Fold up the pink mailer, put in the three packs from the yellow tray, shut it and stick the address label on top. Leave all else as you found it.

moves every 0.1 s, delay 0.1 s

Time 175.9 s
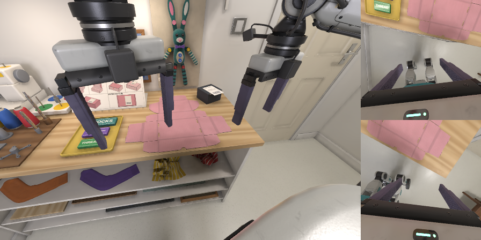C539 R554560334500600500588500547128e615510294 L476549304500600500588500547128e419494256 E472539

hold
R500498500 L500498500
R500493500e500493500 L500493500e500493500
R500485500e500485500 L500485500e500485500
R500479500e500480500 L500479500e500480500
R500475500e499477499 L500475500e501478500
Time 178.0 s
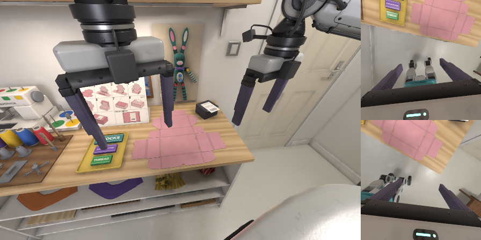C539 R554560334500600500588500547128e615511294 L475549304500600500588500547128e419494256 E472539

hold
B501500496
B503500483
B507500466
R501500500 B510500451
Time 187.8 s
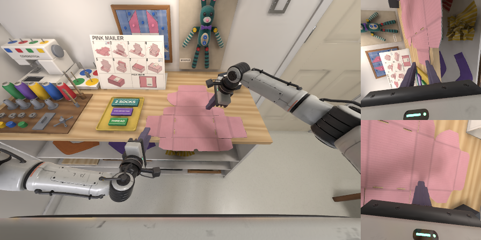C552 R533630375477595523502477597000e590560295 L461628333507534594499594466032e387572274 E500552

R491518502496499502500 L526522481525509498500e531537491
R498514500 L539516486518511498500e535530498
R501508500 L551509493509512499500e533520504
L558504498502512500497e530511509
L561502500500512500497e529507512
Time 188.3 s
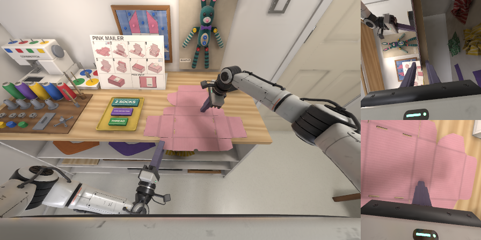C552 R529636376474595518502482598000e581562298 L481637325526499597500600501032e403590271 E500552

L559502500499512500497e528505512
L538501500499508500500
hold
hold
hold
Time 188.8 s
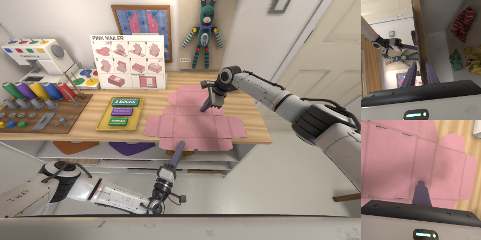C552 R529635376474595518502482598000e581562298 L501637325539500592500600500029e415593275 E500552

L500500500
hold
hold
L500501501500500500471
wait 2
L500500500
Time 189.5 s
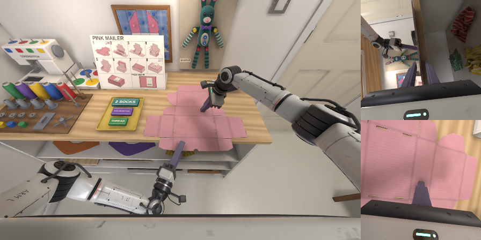C552 R529635376474595518502482598000e581562298 L501637325539500592500600500029e415593275 E500552

hold
hold
R501504499 L500499500499500500500
R501504494499500501500 L499488496491500500500
R501504486 L499473491481500501500
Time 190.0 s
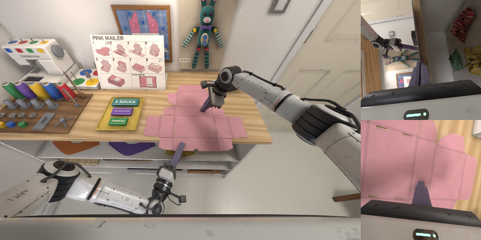C552 R529635376474595518502482598000e581562298 L501636325539502592500600498003e415592275 E500552

R501505481498499502500 L499465490477500500500e473474513
R502505480496499503500 L500464493477500500500e480473515
R503506480495500502500 L501465496477500500500e485472516
R502506479493500502500 L500465498476500500500e489470518
R502506478492500502500 L500468501476500500500e492467521
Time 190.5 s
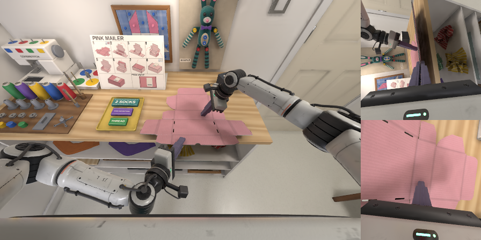C552 R528635367469594513502486599000e588564295 L501618321539543582499589454003e403579282 E500552

R502507478491500502500 L500471504476500500500e495464521
R502507479490500502500 L500474507476500500500e495461519
R501506478489500502500 L500476509476500500500
R501506478487500502500 L500478511476500500500
R501505478486500502500 L500481513475500501500
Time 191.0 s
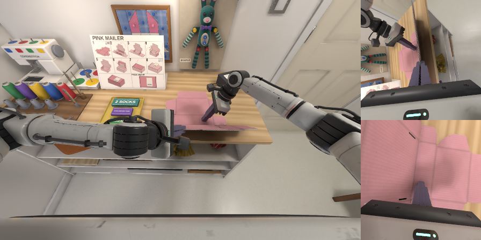C552 R528635358464593499502502600000e589565293 L501602324539575554498559419003e400559292 E500552

R501505478485500502500 L500484514475500501500
R503504478485500503510 L501487515476500501500
R518495491489501507508 L501491516482500500500
R536485508494502511519 L501497517489500500500
R547483519500503513500 L500501514493499500500
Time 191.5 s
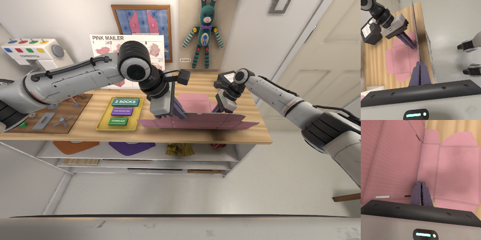C552 R536632352452585480502524597010e588564294 L501594334539590518497521402003e405547298 E500552

R546488521504504514500 L500501509494499500500
R547493520507505514528 L499501508494499500500
R553493520513506513500 L500501511492500500500
R558494518518507511515 L501500514491500500500
R557495510521504508500e535503477 L501500518490500501500
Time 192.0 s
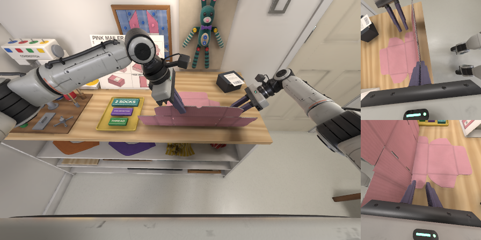C552 R564627363431572501507506600048e597563290 L501594340538592506498507400003e410546301 E500552

R553494504522500506512e530502476 L501502522489500500500
R551494501523500505500e526504476 L500504526489499501500
R543495500520500504500e519503480 L500507530491499501500
R524498500511500501500 L500512532494499501500
R506500501503500500500 L500518532497499501500
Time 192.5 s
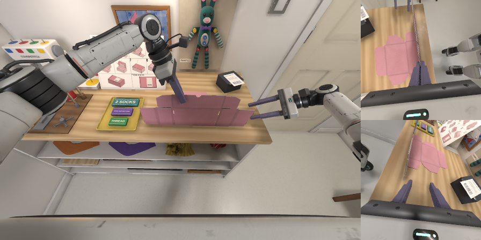C552 R587624364425561525508472596060e608564281 L501593353538592490497490401003e423544306 E500552

L500526532
R500502501 L499533530502499501500
L499539525505499502500
L499540519506499502500
L499531509
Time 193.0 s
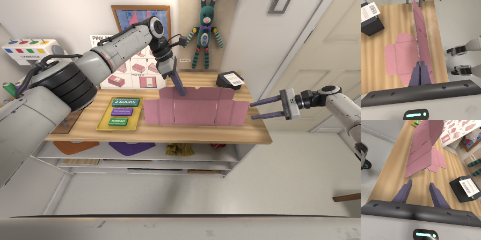C552 R587624364425561525508471595060e609564280 L502601369539592493497493400003e440541307 E500552

L499511504503500502500
L499495494501500502500
L499485486498500502500
L499480478497500501500e475495500
L499480471e466497499
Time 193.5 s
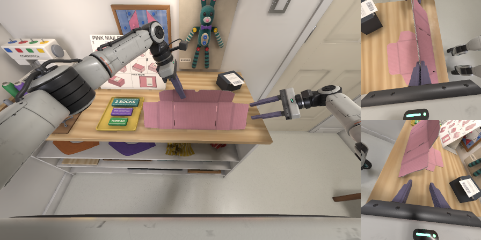C552 R587624364425561525508471595060e609564280 L502600366539592492498492400003e438544306 E500552

L498484464501500501500e461503496
L498488459504500501500e458503493
L499496455506500500500
L499502452508501500500
L499508450507501500500
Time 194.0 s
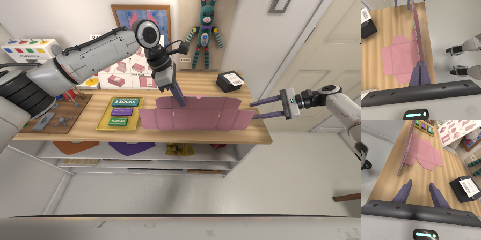C552 R587624364425561525508471595060e609564280 L501594345538592501499501400003e416544303 E500552

L499514452505501500500
L499522459496501501500
L498535466485501501500
L498548476479501501500
L498557487477501502500e514526499
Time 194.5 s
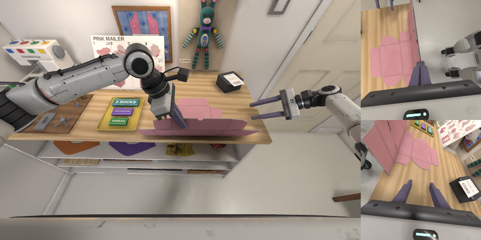C552 R587623364425561525508471595060e609564281 L501602324539592496498496400003e406550299 E500552

L501548493474500502500e526521504
R498498499500500500504 L500542500474500502500
R489498501498499501500 L499536504477500502500
R479498502496498503508 L499528508480499502500
R473497502496497503500 L499519508485499502500
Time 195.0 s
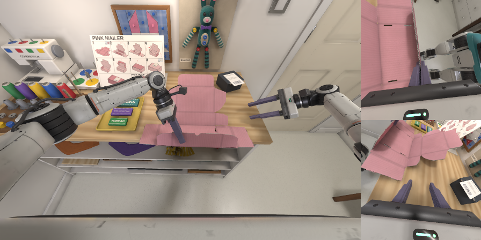C552 R584623364424561523508473596060e608564280 L501625321538580454497452413003e420562299 E500552

R472496502496497503512 L500511505490499502500
R473496502496497503500 L499505501501499501500
R476497502496497502500 L499501498513499501500
R480497501497498501500 L498498496516500501500
R490498500498499501500 L499498497509500500500
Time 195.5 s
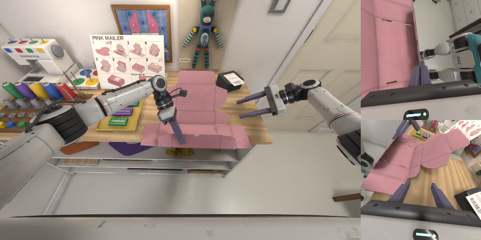C552 R570621365420559514503481598072e603565285 L501629322537581455498452412003e425565300 E500552

hold
hold
hold
R484504521502505497515 L500500498505500501500
R467509540503509495518 L500500497511500501500e482494497
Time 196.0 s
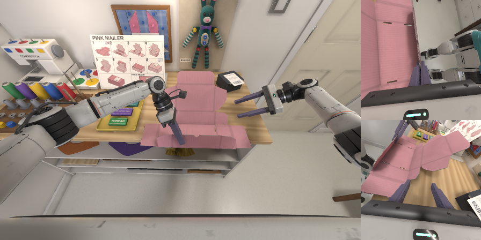C552 R566622369421560516506481598072e600565287 L501629321538584462498460409003e418564298 E500552

R457517535502507496500 L499500496514500501500
R460521517500504498500 L498499496515500500500
R478509484493497503500 L500499496515501500500
R488495455484490508500 L505497498516502499500
R489499451482492506500 L507497501517502498500
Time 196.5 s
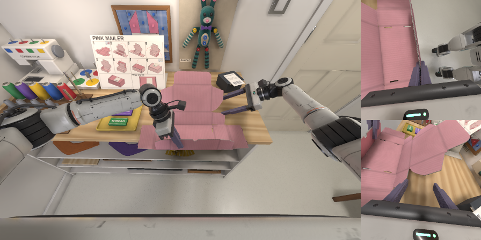C552 R553625373422560516509486599086e592567291 L499629318536592484500483402003e408563296 E500552

R484510463484496502500e512510487 L507497501515502498500
R476513477488499500500e505510492 L507497501509502498500
R471510488492500500464e499509495
R472504494496500500500 L501500500
R474502498499500500460
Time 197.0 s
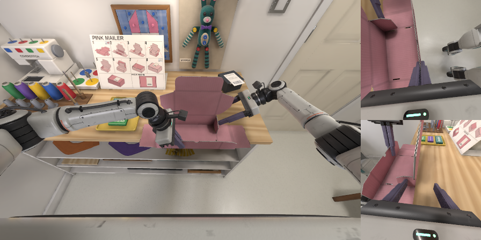C552 R542627358419558496503510599090e595570288 L500628318538593500499500400003e404562293 E500552

R484500501500501500460
R494499501500501500460
R499499500501500500474
hold
hold
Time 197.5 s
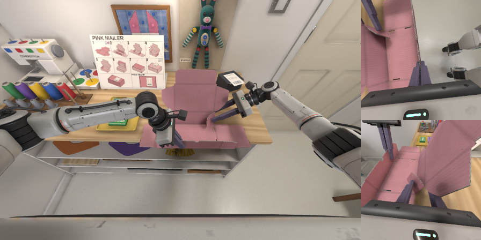C552 R536627358419558497503510599027e594571287 L500628318538592500499501400003e404562293 E500552

R500501501500500500497
hold
R500501500501500500490
R499502494503500499490
R498503489506501499492
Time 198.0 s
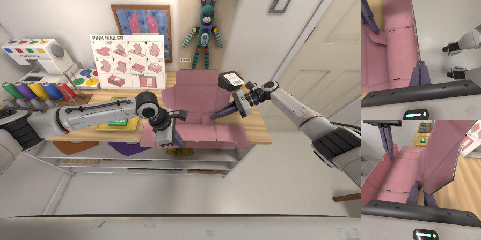C552 R536627357419558497503509600016e596572286 L501628318538592500499501400003e404562293 E500552

R498505486507501500492
R497506487507500500495
R497507491504500499495
hold
hold
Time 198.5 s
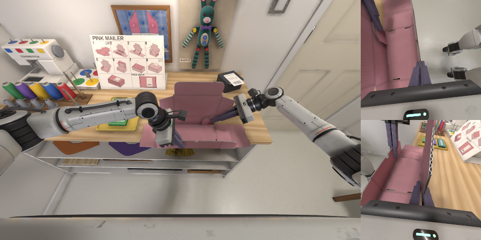C552 R536626353419558503503499600006e603575278 L500628318539592500499501400003e403562293 E500552

R500500500500500500500
hold
hold
hold
R500500500500500500500
hold
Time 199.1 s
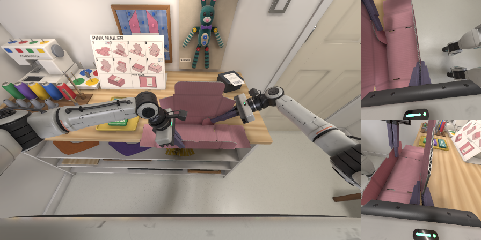C552 R536626352419558501501500600006e603575278 L500628318538592500499501400003e404562293 E500552

hold
hold
R499500501500501500514
hold
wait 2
R500500500501501500511
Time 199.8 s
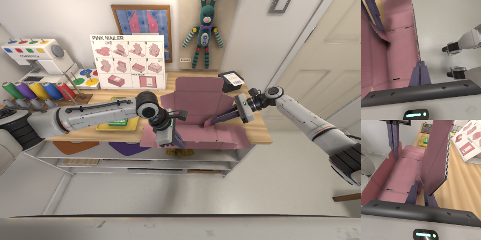C552 R536626352418558501501500600020e603575278 L501628318538592500498500400003e404562293 E500552

R501493501500501499500
R503480504499499499505
R517473505500498500500
R536476503500499501500
R551484499500500499500
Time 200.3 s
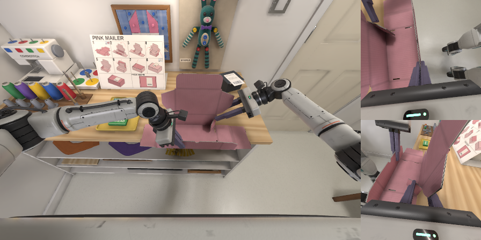C552 R541618353419558500500500600035e604572279 L501628318538592499498500400003e404562293 E500552

R557491495500500496503
R544496485500500491500
R519498471500500488500e531487471
R501500461500500486503
R495499453500500484500
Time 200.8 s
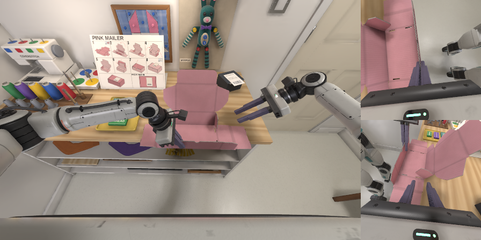C552 R561614344428570501501500600041e616565271 L501628318538592499498500400003e404562293 E500552

R492498447500500482500
R491498443499499481500
R491498441499499481504
R491503445499500482500
R490511452499500484500
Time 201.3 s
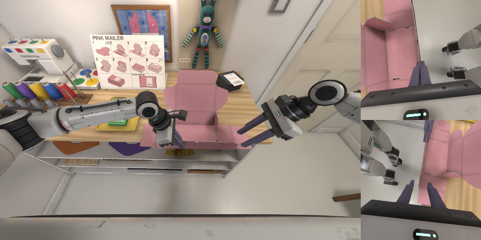C552 R557613315457590501501499600045e629554254 L501628318538592499498500400003e404562293 E500552

R491524469499499489500
R491540490
R492536513
R494517533
R491503539e482514530
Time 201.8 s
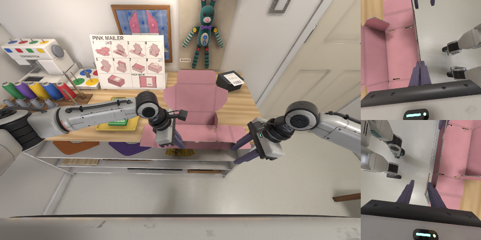C552 R553628308469595500500500600045e628558254 L501628318538592500498500400003e404562293 E500552

R485500532500500500503 L500500499499500501500
R478500521 L501500498
R471500512501501500495
R470500503
R474500496501500500471
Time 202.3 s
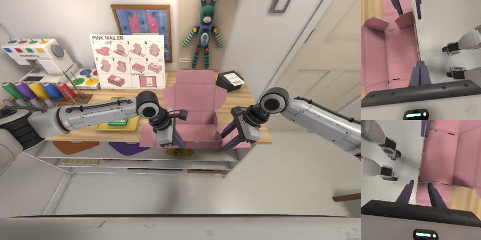C552 R542628321469595500501501600048e618565268 L501628318538593500499500400003e404562294 E500552

R480499493 L500500500
R484499493500500500472
R482500496
R475501499
R471501500
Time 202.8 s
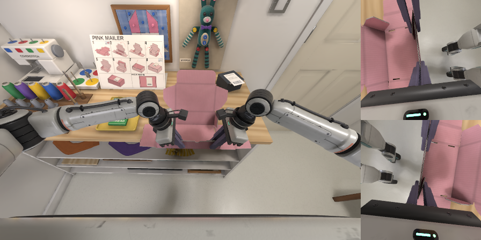C552 R530628319469595500501500600015e612569273 L501628318538593499498500400003e404562294 E500552

R469500500
R476499499
R487500497500500500485
R495500497
hold
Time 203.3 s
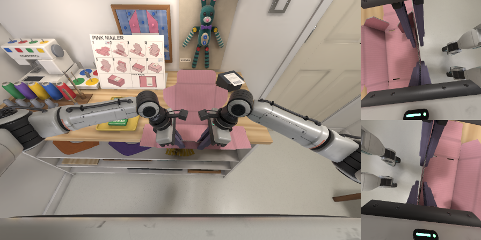C552 R518628318469595500500500600015e603573280 L501628318538593499498500400003e404562294 E500552

hold
hold
hold
hold
L500501501500500500513
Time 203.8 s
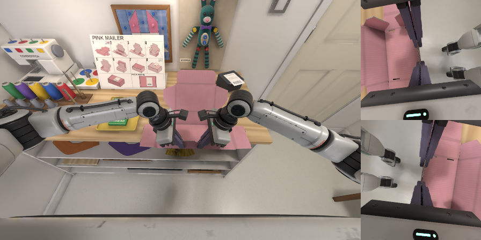C552 R518628318469595500501500600002e603573280 L501628318538593499498500400003e404562294 E500552

hold
hold
hold
L500499500500500500511
L495488499
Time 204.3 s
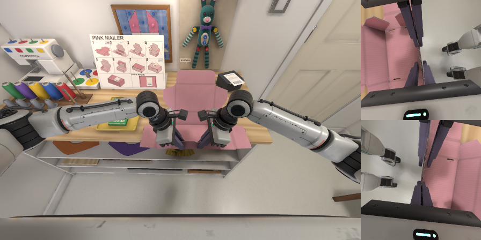C552 R518628317470595500501500600002e603573280 L501628318538593499498500400024e404562294 E500552

R500501500 L488472499500500500509
L483464498
R500501500 L479465495500501501507
L470476484500500503500
L461491472501500504505
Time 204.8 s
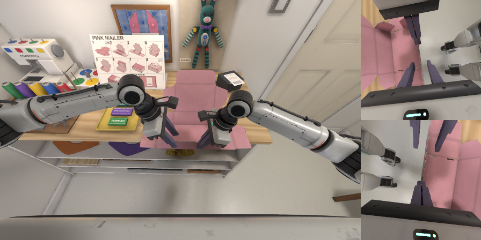C552 R518628317470595500501500600002e603573279 L490612315536593500498501400041e394554290 E500552

L461506470501500504500
L468518474500500504500
L483531485499500503500e490507487
L498542498e503513497
L505534517
